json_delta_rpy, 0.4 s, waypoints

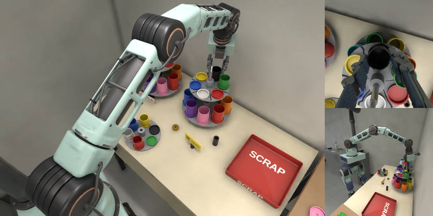R 706 245 230, 15 14 -98, 66 -75 0, 41. Base. Camera 114 -249 905, 33 53 -78, 81 -58 -6

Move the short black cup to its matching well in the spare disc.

{"arm": {"position": {"x": -12.0, "y": 17.4, "z": 27.3}, "grip": 0.28}, "base": {"forward": -0.1, "left": -0.2, "turn_left": 0.0}}
